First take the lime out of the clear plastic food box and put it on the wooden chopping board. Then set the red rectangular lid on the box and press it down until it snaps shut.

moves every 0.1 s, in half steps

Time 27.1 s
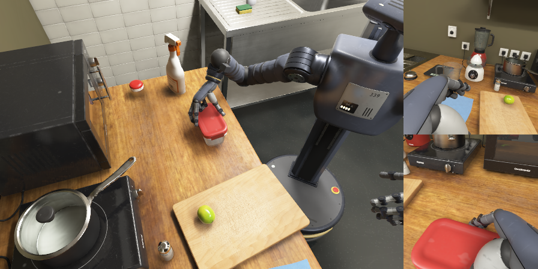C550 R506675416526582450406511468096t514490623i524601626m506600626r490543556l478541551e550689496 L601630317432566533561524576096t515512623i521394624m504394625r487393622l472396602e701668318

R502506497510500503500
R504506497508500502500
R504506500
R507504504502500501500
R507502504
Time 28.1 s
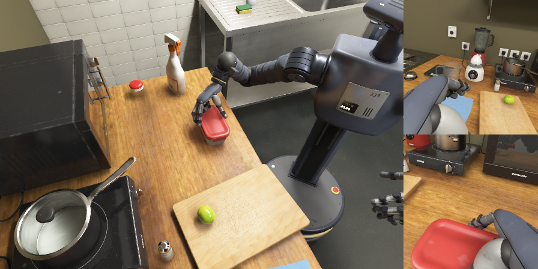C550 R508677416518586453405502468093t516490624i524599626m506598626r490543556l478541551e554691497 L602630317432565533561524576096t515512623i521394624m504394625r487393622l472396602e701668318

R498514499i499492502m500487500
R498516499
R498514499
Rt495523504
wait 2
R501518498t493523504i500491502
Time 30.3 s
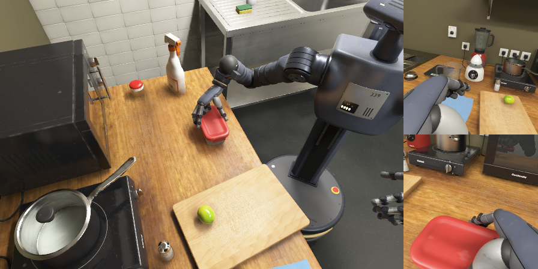C550 R508680416515586452405499468096t520490624i525604625m506601625r490543556l478541551e558693497 L602630317432565533561524576096t515512623i521394624m504394625r487393622l472396602e701668318

R497502498
Rt497526504
hold
R498504499
Rt499526504m501485500
Rt497495498i501507497m500507499
Rt496484493i501506498m500510498
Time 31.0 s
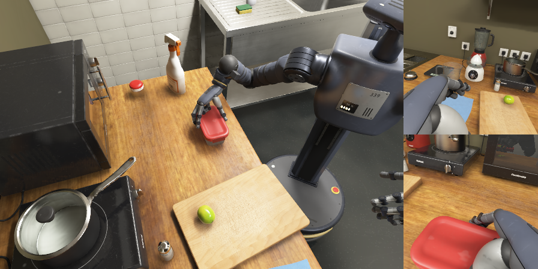C550 R508680416515586452405499469096t518489624i525606624m505604625r490543556l478541551e558693497 L602630317432565533561524576096t515512623i521394624m504394625r487393622l472396602e700668318

Rt496480491i502507497m500510498
Rt497484493i501508497m500510498
Rt499497498i498504498m499505499
Rt499503501i497504498m499503500
Rt499503502i497504498m499502501
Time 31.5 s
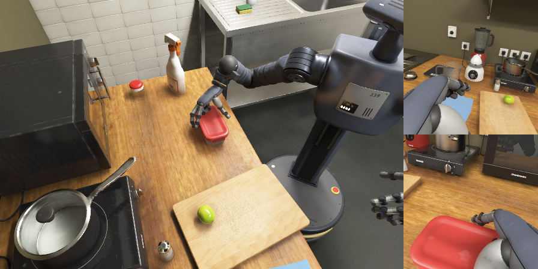C550 R508681416515586452405499469096t514475617i524611622m505615623r490543556l478541551e558693497 L602630317432565533561524576096t515512623i521394624m504394625r487393622l472396602e700668318

hold
Ri499504498
hold
hold
R499492502i500502499e497492505
R500478504e488488505
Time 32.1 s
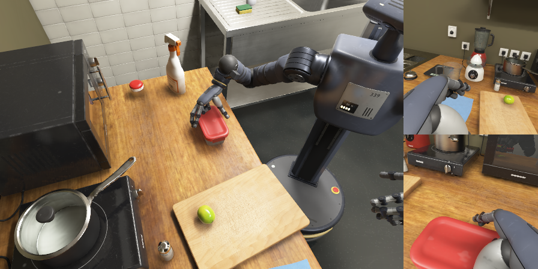C550 R508679416515586452405499469096t514478619i522614621m504617624r490543556l478541551e558693498 L601630317432565533561524576096t515512623i521394624m504394625r487393622l472396602e701668318

R499456511498500499500e474482501
R496436516495500497500
R491422527487500495500
R487416536479500493500
R486418541474500490500
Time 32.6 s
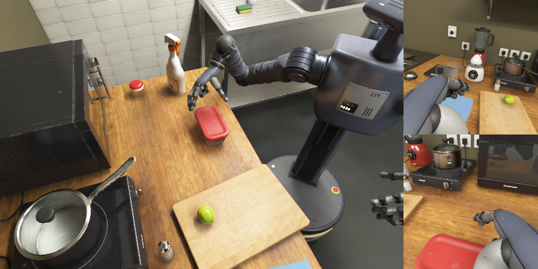C550 R506660423518579442405499469096t514478619i522615620m504617624r490543556l478541551e550688496 L602630317432565533561524576096t515512623i521394624m504394625r487393622l472396602e701668318

R486424541472498489500
R489444533475498491500
R493466521485500494500
R497484510492500498500
hold
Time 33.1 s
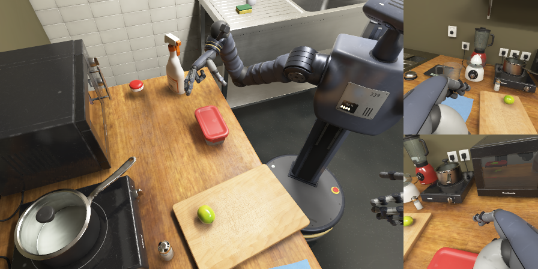C550 R504649429523568431405500468096t514478619i522615620m504617624r490543556l478541551e546687494 L602630317432565533561524576096t515512623i521394624m504394625r487393622l472396602e701668318

hold
hold
hold
hold
hold
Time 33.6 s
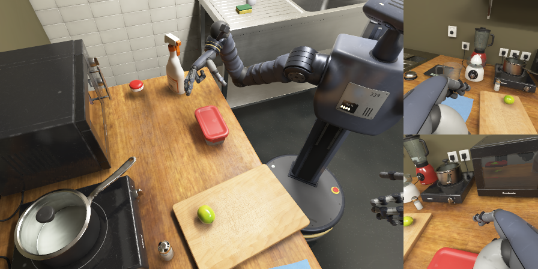C550 R504649428523568431405500468096t514478619i522615620m504617624r490543556l478541551e546688494 L602630317432566533561524576096t515512623i521394624m504394625r487393622l472396602e701668318

hold
hold
hold
hold
hold
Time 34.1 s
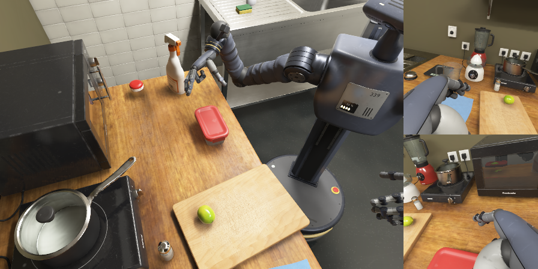C550 R504649428523568431405500468096t514478619i522615620m504617624r490543556l478541551e546688494 L602630317432566533561524576096t515512623i521394624m504394625r487393622l472396602e701668318

done
